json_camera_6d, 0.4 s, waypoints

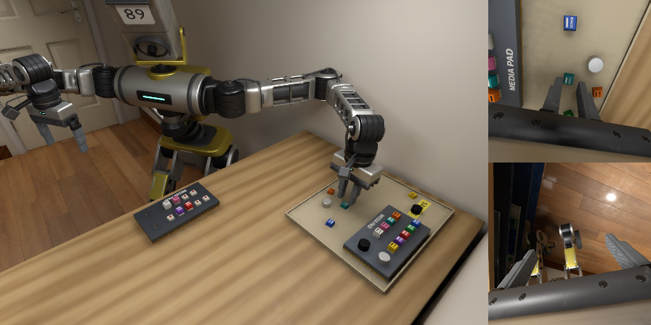R -496 -52 787, 0 80 60, -95 -19 26, 110. L 274 91 751, 0 80 60, -61 -47 64, 24. Base. Camera 563, 0 -80 -59
{"right": {"position": [-0.496, -0.052, 0.787], "rotation": [-0.321, 0.565, -0.760, -0.947, -0.188, 0.260], "gripper": 0.110}, "left": {"position": [0.274, 0.091, 0.751], "rotation": [-0.796, 0.362, -0.486, -0.605, -0.473, 0.640], "gripper": 0.024}, "base": [0.000, 0.000, 0.000]}

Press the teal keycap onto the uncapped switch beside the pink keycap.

{"right": {"position": [-0.496, -0.052, 0.786], "rotation": [-0.321, 0.565, -0.760, -0.947, -0.188, 0.260], "gripper": 0.110}, "left": {"position": [0.274, 0.103, 0.758], "rotation": [-0.769, 0.382, -0.513, -0.640, -0.457, 0.618], "gripper": 0.024}, "base": [0.000, 0.000, 0.000]}
